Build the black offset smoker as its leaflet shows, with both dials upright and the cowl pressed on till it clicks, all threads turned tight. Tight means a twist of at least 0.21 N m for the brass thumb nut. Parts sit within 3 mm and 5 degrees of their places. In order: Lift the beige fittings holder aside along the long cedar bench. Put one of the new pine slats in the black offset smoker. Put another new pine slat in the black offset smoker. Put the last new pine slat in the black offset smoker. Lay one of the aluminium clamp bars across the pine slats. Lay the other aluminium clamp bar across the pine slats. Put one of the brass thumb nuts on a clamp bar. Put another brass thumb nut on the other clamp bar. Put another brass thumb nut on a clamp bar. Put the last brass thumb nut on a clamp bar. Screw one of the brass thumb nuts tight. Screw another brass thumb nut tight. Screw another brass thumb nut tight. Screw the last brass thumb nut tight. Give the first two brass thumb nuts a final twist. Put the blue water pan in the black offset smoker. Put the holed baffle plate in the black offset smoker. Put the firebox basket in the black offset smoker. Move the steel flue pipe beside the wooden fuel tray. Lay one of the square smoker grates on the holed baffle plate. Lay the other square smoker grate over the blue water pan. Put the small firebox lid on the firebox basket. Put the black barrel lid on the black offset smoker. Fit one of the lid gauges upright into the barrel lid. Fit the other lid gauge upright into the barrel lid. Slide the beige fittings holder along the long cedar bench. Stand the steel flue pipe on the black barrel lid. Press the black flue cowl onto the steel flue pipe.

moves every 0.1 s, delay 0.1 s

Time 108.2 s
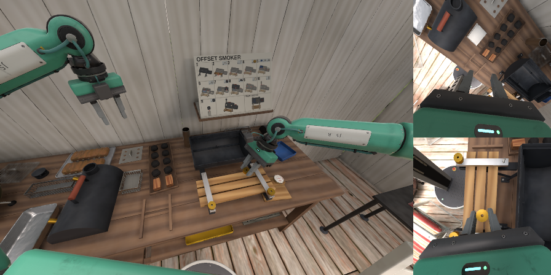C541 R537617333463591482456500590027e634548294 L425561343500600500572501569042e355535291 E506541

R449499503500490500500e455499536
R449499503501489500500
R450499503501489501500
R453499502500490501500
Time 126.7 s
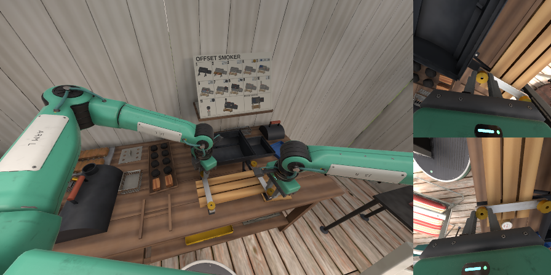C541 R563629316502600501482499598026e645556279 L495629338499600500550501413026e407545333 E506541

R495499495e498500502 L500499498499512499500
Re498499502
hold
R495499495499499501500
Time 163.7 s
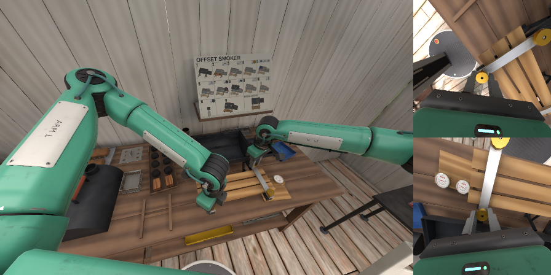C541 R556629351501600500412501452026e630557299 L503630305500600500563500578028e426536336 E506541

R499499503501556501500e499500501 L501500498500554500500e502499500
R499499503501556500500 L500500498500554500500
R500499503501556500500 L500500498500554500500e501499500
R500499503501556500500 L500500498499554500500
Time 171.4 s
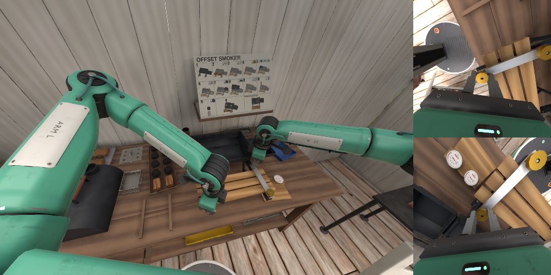C541 R556629351501600500447500415026e630557299 L503630304499600501545500589028e426536336 E506541

R498498501500557501500 L501499498499558499500e501499499
R498498502500557501500 L501499497499557499500
R499498502501556501500e500500501 L501499497500557500500
R499498502501556501500 L500499497499557500500
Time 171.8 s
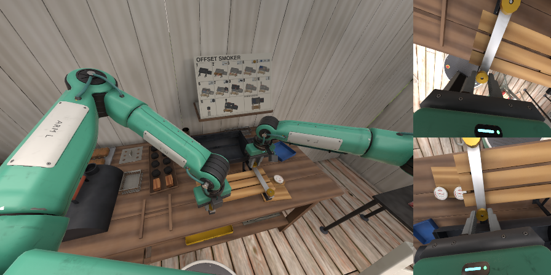C541 R556629351501600500400500492026e630558299 L503630305500600501599500516028e426536336 E506541

R499498502501557501500 L500499497499557500500
R500498502501557500500e499500501 L500499497499557500500e500499499
R500498502501556500500 L500499497499557500500
R500498502501556500500 L499499497500557500500
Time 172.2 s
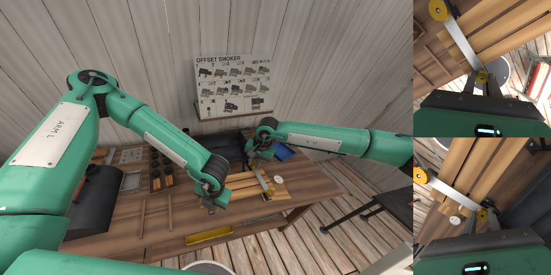C541 R556630351500600500421500561026e630558299 L503630304500600501584500446028e426536336 E506541

R500498502501557500500 L499499498500557500500e500499500
R500498501501557500500 L499499498499557500500
R501498501500556500500e498499501 L499499498500557500500e502498499
R501498501500542500500 L499499498500542500500
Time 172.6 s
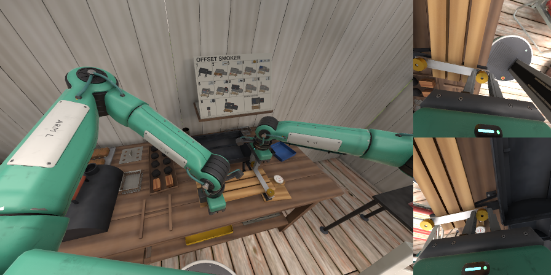C541 R555630351501600501492499600026e630559299 L503630304500600500516500401028e427535336 E506541

R501498501500520500500 L499499498500520500500
hold
hold
R499499499
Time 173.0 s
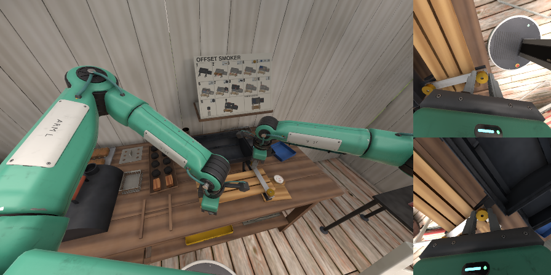C541 R556630351501600501530499596026e630558299 L503630304500600500478500403028e427534336 E506541

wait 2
L499499499
hold
R500499499500500500510 L499499499500500500510
R500499500 L499499499500500500508
R501499500
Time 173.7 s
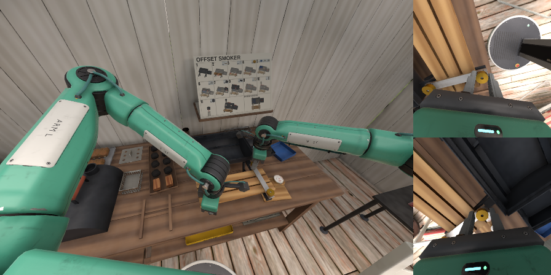C541 R556630351501600501530499595036e630558299 L503630304500600500478500403037e427534336 E506541

R500499500 L499500499
R499499500501489500500 L499500499500489500500
R499499499501468500500 L499500499500467500500
R499499499500451499500 L500499499500451500500e500501500
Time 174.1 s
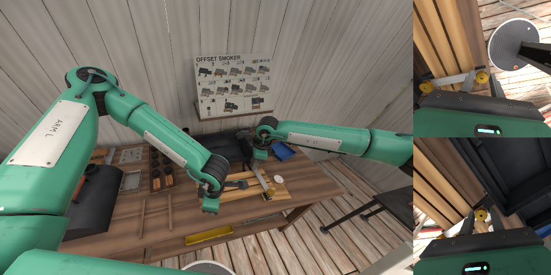C541 R556630351501600501517499598036e630558299 L503630304500600500490500400036e427535336 E506541

R499499499500444499500 L500499499500445500500
R499498499500444500500e498497502 L499499499500444500500
R500499499500444500500 L499499499500444500500
R499499499501444500500 L499499499500444500500
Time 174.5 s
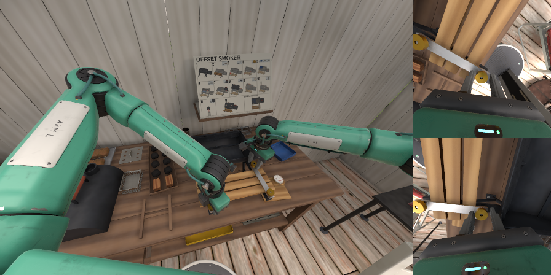C541 R556629351501600501441500581036e630558299 L503630304500600500565500424036e427535336 E506541

R499499499501443500500 L499500499500443500500e499503500
R500499499501443499500 L500500499500443499500
R500499499500444499500e498497502 L500499499500444499500
R499499499500444500500 L499499499500444500500
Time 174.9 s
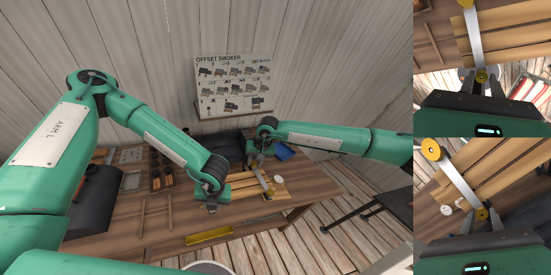C541 R556630351501600501400501509036e630558298 L503630304501600500600499498036e426536336 E506541

R499498499500444500500 L499499499500444500500e499501500
R499499498500444500500 L499499499500444500500
R499499499501444500500 L499499499500444500500
R499499499501444500500e498498502 L499500499500443500500e498503501
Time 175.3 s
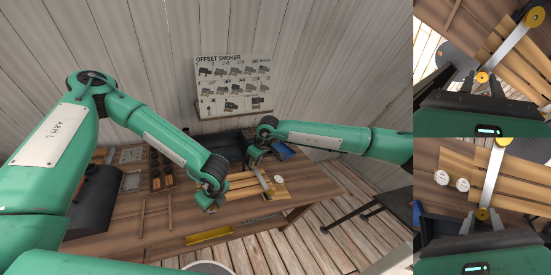C541 R556629351500600500426500433036e630557299 L503630304500600500569500573036e425537336 E506541

R499499499500443499500 L499500499500443500500
R499499499500443499500 L500499499500444500500
R499500499500444500500 L500499499500444500500e500503500
R500499499500444500500 L499499500500444500500
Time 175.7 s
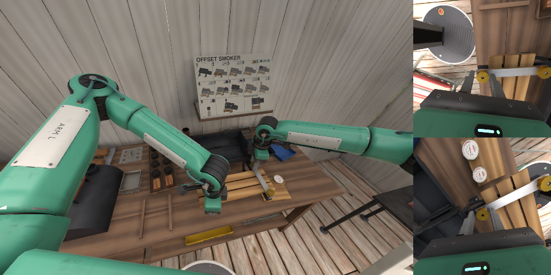C541 R556630351501600500501500400036e629557299 L503630304500600500492500600036e425539337 E506541

R500498499500444500500e499497501 L499499499501444500500
R499498499500444500500 L499500499501444500500
R499499499501444500500 L500500499500444500500e499503501
R499500499501444499500 L499499499500444500500
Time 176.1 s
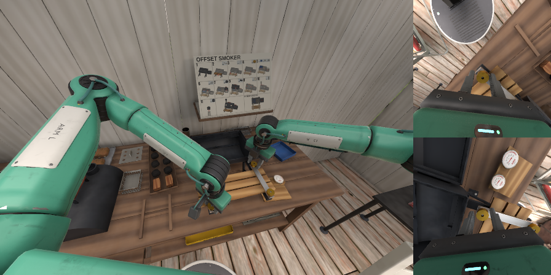C541 R556629351501600500581500441036e629556299 L503630304500600501415500552036e425540337 E506541

R500499499500443499500 L499499499500443500500
R499499499500443500500 L499499499500443500500e498504500
R499499499500444500500 L499500499500444500500
R499499499500454499500e498498502 L500500499500455500500
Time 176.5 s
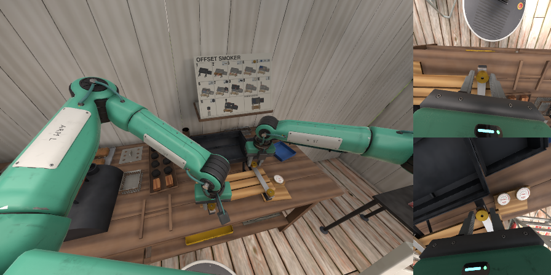C541 R556629351501600500599499511036e629556299 L503630304500600501402500482036e424541337 E506541

R499499499500476499500 L500499499500476500500
L499499499
hold
R500499499500500500464 L499499499500500500464
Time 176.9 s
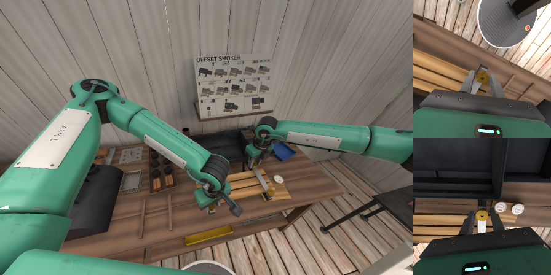C541 R556630351502600500591498541036e629556299 L503630304500600500412500452036e424542337 E506541

hold
hold
hold
R500499500500511500500 L500499499501511500500
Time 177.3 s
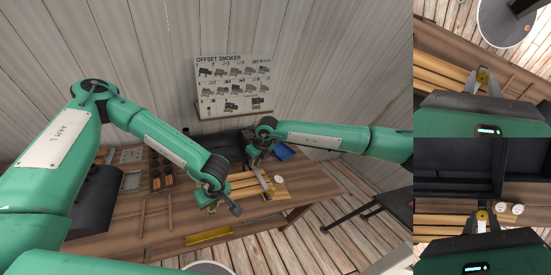C541 R556630351501600500591499541026e629556299 L503630304500600500412500452028e424542337 E506541

R500499500500533500500 L500499499501533500500
R500499500500550500500 L500499499500549499500e499496499
R500499500500556500500e500500500 L500499499500555499500
R500499500500557500500 L500499499500557500500
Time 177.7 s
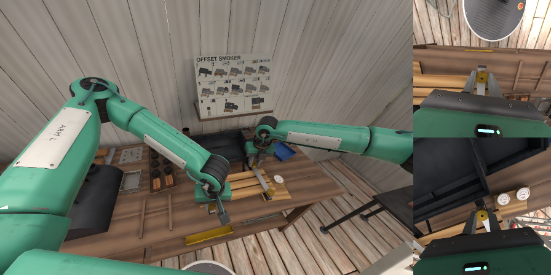C541 R556629351501600500598499481026e629556299 L503630304500600501401500512028e425540337 E506541

R499499500500557500500 L500499499500557500500e500498500
R499499500500557500500 L501499499500557500500
R499499500500557500500 L501499499500557500500e501496500
R499499500500557501500 L501499499500556499500
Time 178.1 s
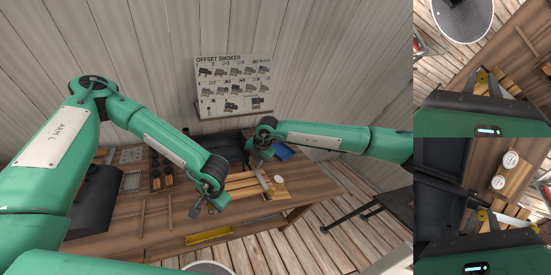C541 R556630351501600500560499420026e629556299 L503630304500600501434499575028e425540337 E506541

R499499500500557501500 L501499499500556499500e500497499
R499499500500557500500e499500501 L501499499500557499500e501498499
R499498500500557500500 L501499499500557499500
R498498501500557500500 L501499498500557500500
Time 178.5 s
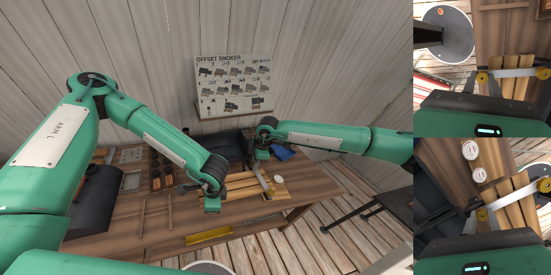C541 R556630351501600500481500402026e630557299 L503630304500600501512499599028e425538337 E506541

R498498501500557500500e499501501 L501499498500557500500e501498500
R499498501501557501500 L501499498499557499500
R499498501501557501500 L501499498499557499500e500498499
R499498501501557500500 L501499498499556500500
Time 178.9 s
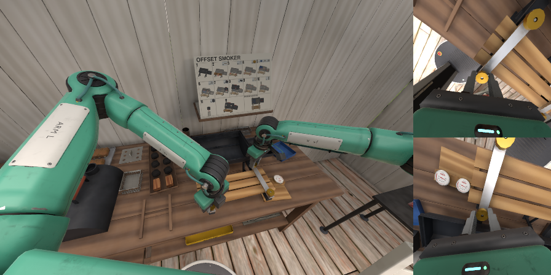C541 R556630351501600500415501448026e630557299 L503630304500600501582499558028e425537336 E506541

R499498502501557500500e498499502 L501499497500556500500e502500500
R499498502501557501500 L501499497500557500500
R499498502501557500500 L500499497500557500500e501497500
R500498502501557500500 L500499497499557500500
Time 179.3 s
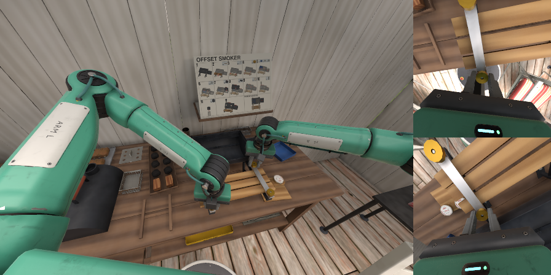C541 R556630351501600500404501528026e630557299 L503630304500600501598500478028e426536336 E506541

R500498502501557500500 L500499497499557500500
R500498502501558500500e499500501 L500499498500557500500e501498500
R500498502501558500500 L500499498500557500500
R500498501501557500500 L499499498500556500500
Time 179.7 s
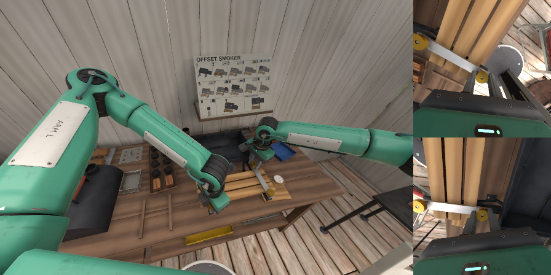C541 R556630351501600501457500590026e630558299 L503630304500600500549500413028e427536336 E506541

R500498501500557500500e499501501 L499499498500556500500e501498499
R501498501500547500500 L499499498500546500500
R501498501501525500500 L499499498500524500500
L499499499500507500500
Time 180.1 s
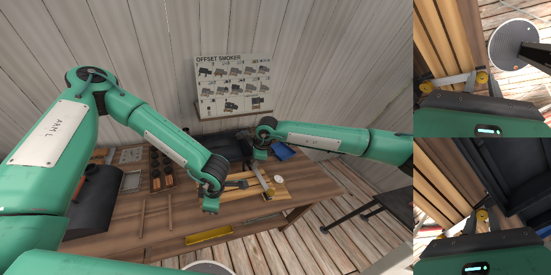C541 R556630351501600501526499596026e630558299 L503630304500600500480500402028e427534336 E506541

hold
hold
R500499499500500500500
hold
hold
hold
R499499499
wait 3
R500499499500500500510 L499499499500500500510
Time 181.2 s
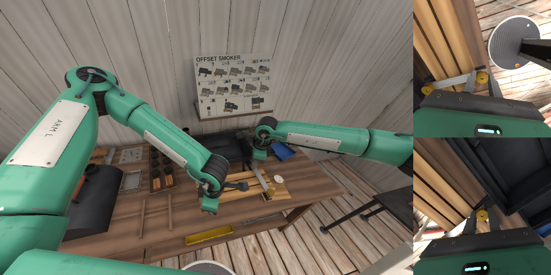C541 R555630351501600501528499596026e629558299 L503630304500600500478500402028e427534336 E506541

R500499500 L499499499500500500508
hold
R500499500
R500499500501497500500 L500500499500496500500
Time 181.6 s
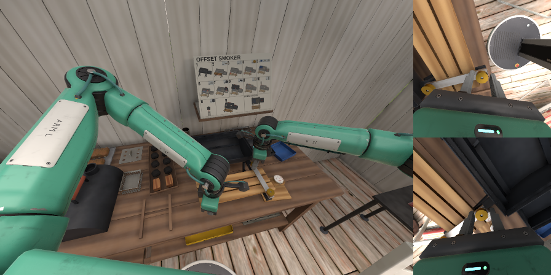C541 R556630351501600500528499596036e630558299 L503630304500600500478500402036e427534336 E506541

R499499499501477500500 L500500499500477500500
R499499499500456500500 L499499499500456500500
R499499499500446500500 L499499499500446500500e499501500
R499498499500444500500 L499500499500444500500
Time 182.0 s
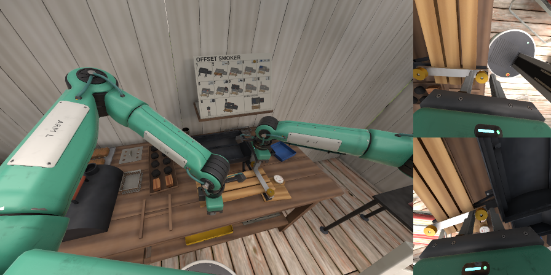C541 R556630351501600501475499597036e630559298 L503630304500600500531500405036e427535336 E506541

R499498499500444500500e498497502 L499500499500444500500
R500499499500444499500 L499499498500443500500
R499499499500444499500 L499499499500443500500e499501500
R499499499500443500500 L500499499500444500500
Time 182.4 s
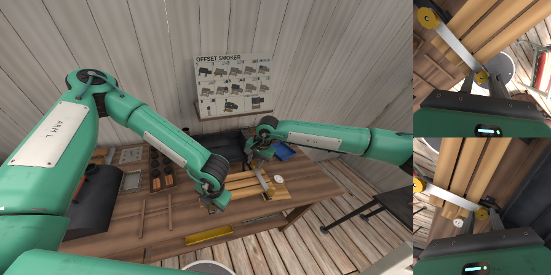C541 R556629351501600500412501547036e630558299 L503630304500600500592500460036e426536336 E506541

R499499499500443500500 L500499499500444500500
R500499498500444500500e499498501 L499499499500444500500e498503500
R499499499500444500500 L499499499500444500500
R499499499500444500500 L499499499500444500500
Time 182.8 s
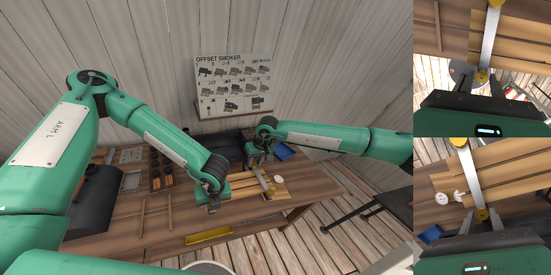C541 R556629351501600500403501476036e629557299 L503630304500600500595500531036e426536336 E506541

R499499499500444500500 L500500499500444500500e498503501
R499499499500444500500 L500500499500444500500
R500499499500443500500e498499502 L499499499500443500500
R500499499500443500500 L499499499500443500500
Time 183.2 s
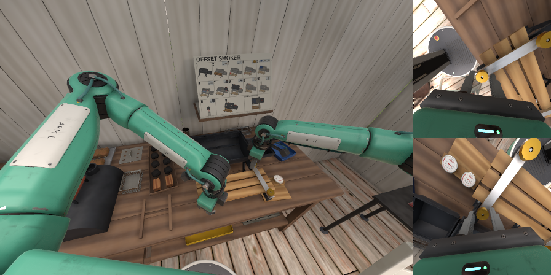C541 R556630351501600499453500412036e629557299 L503630304500600500541500591036e426538336 E506541

R499498499501444500500 L499500499500444500500e499502500
R499499499500444500500 L499500499501444500500
R499499499500444499500e498497502 L499499499501444500500
R499499499500444499500 L499499499500444500500
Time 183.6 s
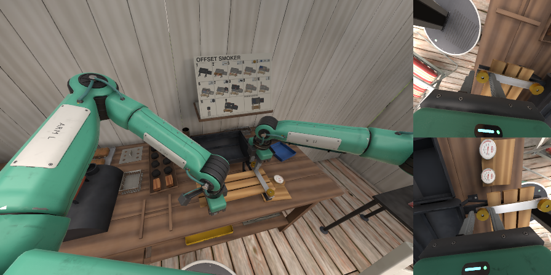C541 R556630351502600500534499406036e629557299 L503630304500600501459500591036e425538337 E506541

R499499499500444500500 L499499499500444500500e499503500
R500499499500444500500 L500499499500444500500
R500499499500444500500e499500501 L500499499500444500500
R499499499500444499500 L500499499500443500500
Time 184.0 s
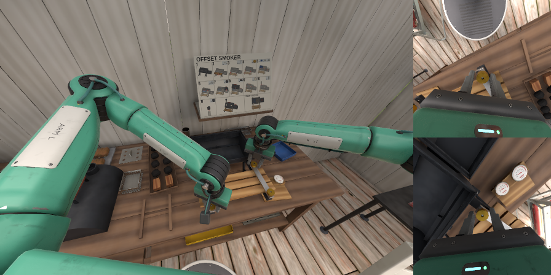C541 R556630351502600501596499472036e629556299 L503630304500600500402500522036e425540337 E506541

R499499500500443499500 L499500499500443500500e497504501
R499500499500447500500 L499500499500448500500
R499499499500467500500 L499499499500467500500
R500499499500488500500
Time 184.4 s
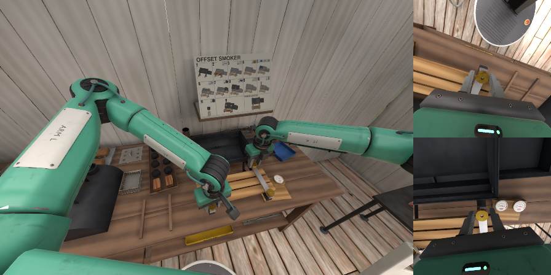C541 R556630351501600501593498538036e629556299 L503630304500600501410500456036e424542337 E506541

L499500499500498500500
R499499499500500500464 L499500499500500500464
hold
R499499499
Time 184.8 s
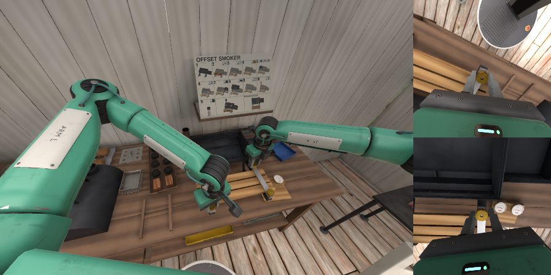C541 R556630351501600501591499542027e629557299 L503630304500600500412500452028e424542337 E506541

hold
R500499499500504499500 L500499499500504500500
R500499499500524500500e498497502 L500499499500523500500e499497500
R500499499500545500500 L500499499500544500500
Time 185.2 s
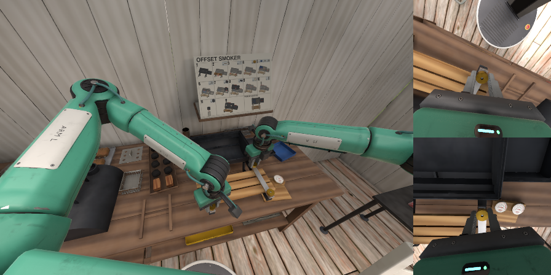C541 R556630351501600501593498536026e629557299 L503630304500600500410500457028e424542337 E506541

R500499499500554500500 L500499500500554500500e499496500
R500499499500556500500 L500499500500556500500
R499499499500556500500 L500499500501557499500e500496499
R499499499500556500500 L501499500501557499500
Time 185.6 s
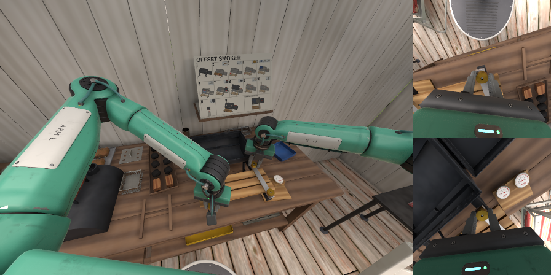C541 R556630351502600500591498459026e629556299 L503630304500600500406500534028e425540337 E506541

R499499499500556500500 L501499499500556499500
R499499499500556500500e498500501 L501499499500556499500e501497499
R499499500500557500500 L501499499500557499500
R498499500501557500500 L501499499500557499500
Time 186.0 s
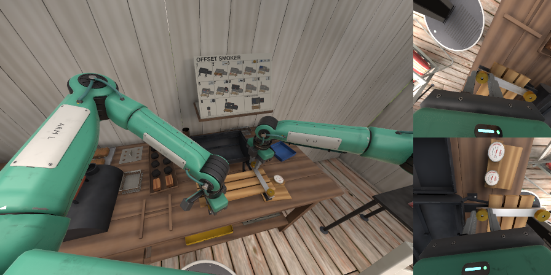C541 R556630351502600500531499405026e629556299 L503630304500600500462500593028e425539337 E506541

R498499500501556500500 L502499499500557499500e500499500
R498499500501556500500 L502499498500556499500
R498499501501556500500e498500501 L502499498500556499500e501501500
R498499501501556500500 L501499498500557499500e502498499
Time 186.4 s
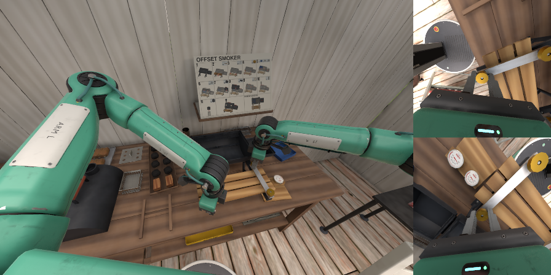C541 R556630351502600499450500413026e630557299 L503630304500600500543500590028e425538336 E506541

R498499501501557500500 L501499498499557500500
R499499502501557500500 L501499497499557500500
R499499502501556500500e499500501 L501499497499557499500e502499499
R499499502501556500500 L501499497499556499500
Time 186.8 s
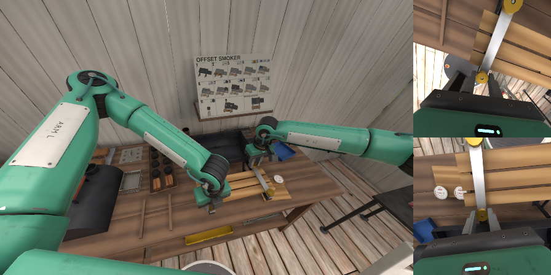C541 R556630351501600499402501479026e630558299 L503630305500600500596500528028e426537336 E506541

R499498502501557500500 L500499497500556500500
R500498502501557500500 L500499497500557500500
R500498502501556500500e499500501 L500499497499557500500e501499500
R500498502501556499500 L500499497499557500500
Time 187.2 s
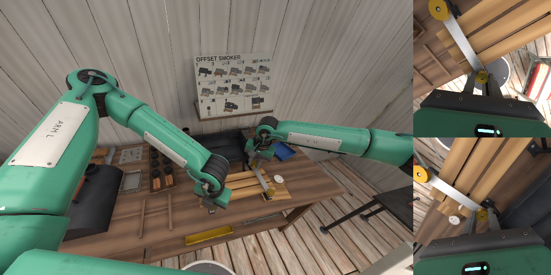C541 R556630351500600500419501559026e630558299 L503630304500600501585500447028e426536336 E506541

R500498502501557499500 L499498497499557500500
R501498502501557500500 L499498498500556500500e501498499
R501498501501556500500 L499498498500556500500
R501498501501552500500e498499502 L499498498500553500500
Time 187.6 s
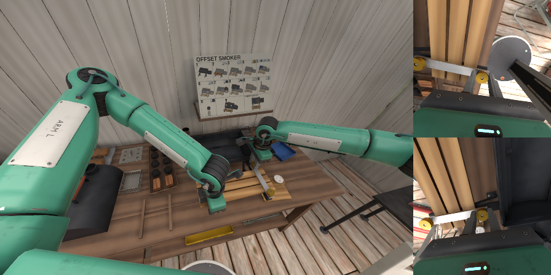C541 R555630351501600500489500599026e630559299 L503630304500600501518500402028e427535336 E506541

R501498501501534499500 L499498498500533500500
L499498499500512500500
hold
hold
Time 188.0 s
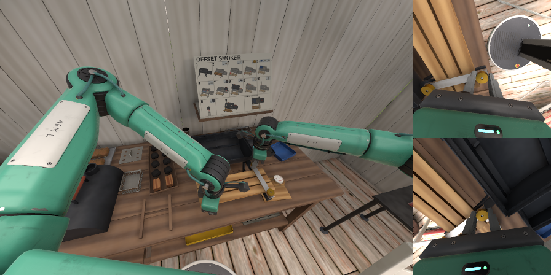C541 R555630351501600501529499596026e630559299 L503630304500600501478501402028e427535336 E506541

R499499499500500500500
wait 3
R500499499500500500510 L499498499500500500510
L499499499500500500508
R501499500
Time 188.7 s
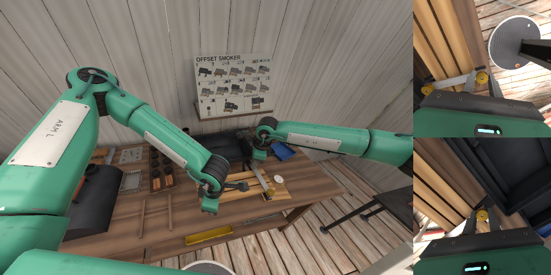C541 R555630351501600501529499596026e630559299 L503630304500600501478501402038e427535336 E506541

hold
R500499500501498499500 L499500499500499500500
R499499499501481499500 L499500499500481500500
R499499499500459500500 L499499499500459500500
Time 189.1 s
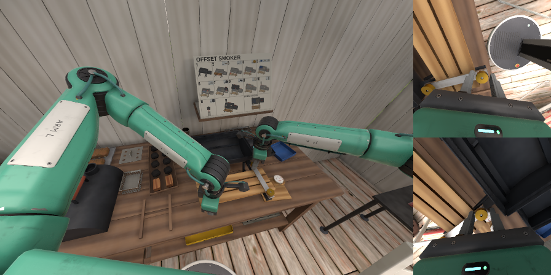C541 R556630351501600501528499596036e630559299 L503630304500600500479500402036e427535336 E506541

R499499499500447500500 L499499499500447500500e499502500
R499499499500444500500 L500499499500444500500
R499499499501444499500e498496502 L500499499500444500500
R499499499501444499500 L499500499500444500500
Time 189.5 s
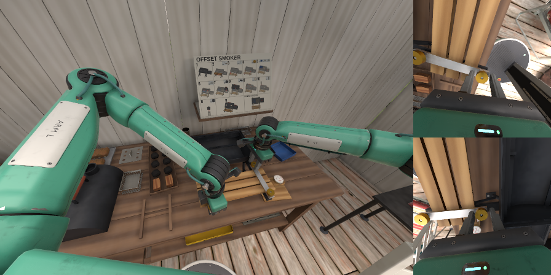C541 R556630351501600501460500592036e630559298 L503630304500600500547500412036e427536336 E506541

R499498499500443500500 L499499499500444500500e499502500
R499498499500443500500 L500499499500444499500
R500499500501444500500 L500499499501444499500
R500499499501444500500 L499500498500443500500e500503500
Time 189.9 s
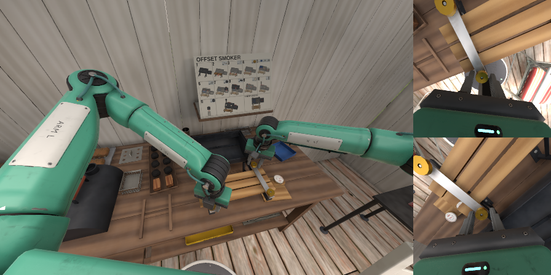C541 R556630351500600501405500531036e630558299 L503630304500600500597500475036e426537336 E506541

R500499499500444499500 L499499499500443500500
R499499499500444499500e497497503 L499499499500444500500
R499499499501444500500 L499499499500444500500
R499499499501443500500 L499500499500444500500
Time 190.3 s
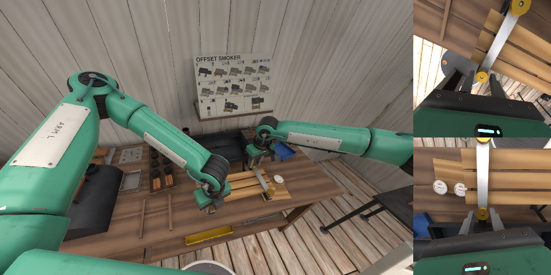C541 R556630351500600500413501451036e629557299 L503630304500600500583500555036e426538337 E506541

R499499498500443500500 L499500499500444500500e498503500
R499499499500444500500e498499502 L500499499500444500500
R499499499501444500500 L500499499501444500500
R499499499501444499500 L499499499501443500500
